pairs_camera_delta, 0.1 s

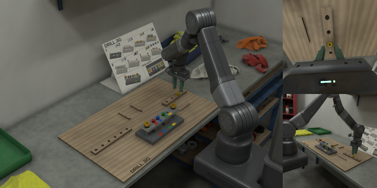R 198 -33 2039, 0 83 55, -74 -37 56, 33. Base. Camera 1163, 0 -84 -55

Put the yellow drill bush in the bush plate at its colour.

position x=-1 y=+0 z=-1 | base forward=+0 left=+0 turn_left=+0.0
